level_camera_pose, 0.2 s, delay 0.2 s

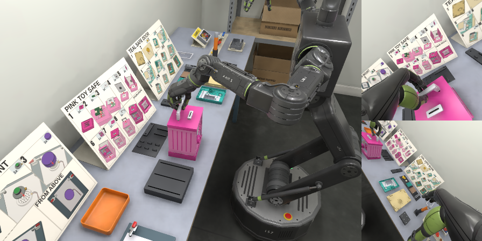R 386 496 1470, -1 100 0, -100 -1 -7, 96, tips 15 -12 123, 21 106 124, 4 106 125, -13 107 122, -28 104 102. L -9 666 886, 0 100 0, 98 0 -22, 8, tips 15 -34 125, 24 -57 126, 6 -57 125, -10 -42 58, -22 -41 53. Base. Camera 880, 0 64 77, 100 1 0
R596624617499600500400499493096t500500500i500500500m500500500r500500500l500500500 L498666472500600500598500478008t500500500i500500500m500500500r500500500l500500500 B500500500

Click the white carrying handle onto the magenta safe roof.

L498666472500600499598500479000t501492498i499504499m500504498r500501501l501501501
